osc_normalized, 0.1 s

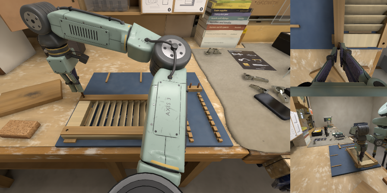R 631 279 108, 0 0 -100, -100 0 0, 7. Base. Head 0 44. Camera 238 0 432, 72 0 -69, 0 -100 0

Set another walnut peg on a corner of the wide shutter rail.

[-0.002, 0.000, -0.012, 0.000, 0.000, 0.000, 1.00, 0.000, 0.000, 0.000, 0.000, 0.000]
